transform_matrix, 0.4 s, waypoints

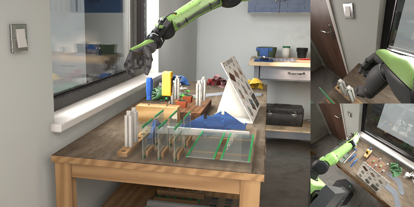R 317 -797 266, 55 18 -82, 31 -95 -1, 34, tips 15 23 124, 24 71 126, 6 71 125, -10 40 66. Base. Camera 1796 -380 451, -95 -23 -19, -24 97 0
matrix: 0.780 0.306 0.546 0.317 0.245 -0.952 0.183 -0.797 0.575 -0.009 -0.818 0.266; gripper: 0.034; thumb: 0.015 0.023 0.124; index: 0.024 0.071 0.126; middle: 0.006 0.071 0.125; ring: -0.010 0.040 0.066
base: 0.000 0.000 0.000

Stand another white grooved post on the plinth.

matrix: 0.778 0.306 0.548 0.312 0.245 -0.952 0.183 -0.799 0.578 -0.008 -0.816 0.267; middle: 0.006 0.070 0.125; ring: -0.010 0.040 0.065
base: 0.051 0.001 0.061
